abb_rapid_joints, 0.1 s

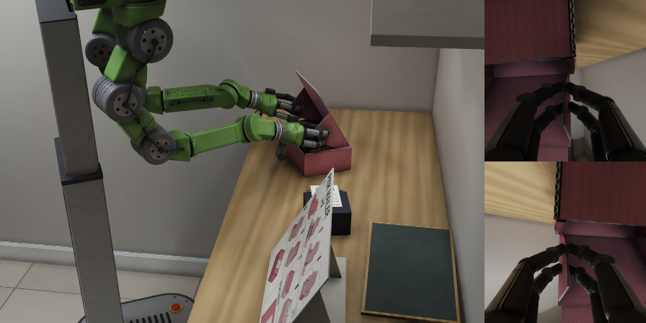R joints -14 -32 48 72 -24 -21 -58, 608 -104 987, 95 8 -30, -11 99 -8, 0, tips 18 -5 146, 18 9 147, -18 4 144, -18 -11 147. L joints -14 -24 34 83 -11 -28 -68, 611 100 986, 94 -10 -33, 13 99 7, 0, tips 19 6 145, 18 -8 146, -18 -4 145, -18 11 148. Torso joints 814. Base. Camera -163 -1822 1931, 25 84 -48, 95 -30 -3
T_ROB_R: MoveAbsJ [-14.2,-31.8,48.4,71.9,-24.2,-21.4,-58.0], vmax, fine, tool0;
T_ROB_R: g_MoveTo 0.0;
T_ROB_R: Set_thumb [18.3,-4.5,145.9];
T_ROB_R: Set_index [18.4,9.2,146.8];
T_ROB_R: Set_middle [-18.4,3.6,144.4];
T_ROB_R: Set_ring [-18.4,-11.4,147.1];
T_ROB_L: MoveAbsJ [-13.8,-23.9,34.4,82.9,-11.0,-27.6,-68.2], vmax, fine, tool0;
T_ROB_L: g_MoveTo 0.0;
T_ROB_L: Set_thumb [18.6,6.1,145.3];
T_ROB_L: Set_index [18.4,-7.9,146.5];
T_ROB_L: Set_middle [-18.4,-3.6,144.5];
T_ROB_L: Set_ring [-18.4,10.9,147.6];
Set_torso [813.8];
Set_base [0.0,0.0,0.0];

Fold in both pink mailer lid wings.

T_ROB_R: MoveAbsJ [-12.8,-32.0,47.4,70.4,-25.6,-15.2,-62.2], vmax, fine, tool0;
T_ROB_R: g_MoveTo 0.5;
T_ROB_R: Set_thumb [17.9,5.5,140.9];
T_ROB_R: Set_index [18.4,-11.8,135.8];
T_ROB_R: Set_middle [-18.4,-1.6,141.4];
T_ROB_R: Set_ring [-18.4,14.5,134.1];
T_ROB_L: MoveAbsJ [-12.9,-23.8,31.7,81.6,-14.0,-18.7,-72.2], vmax, fine, tool0;
T_ROB_L: Set_thumb [17.8,-1.0,141.3];
T_ROB_L: Set_index [18.4,12.1,135.5];
T_ROB_L: Set_middle [-18.4,2.5,141.4];
T_ROB_L: Set_ring [-18.4,-16.0,134.5];
Set_base [-0.1,-0.2,0.0];
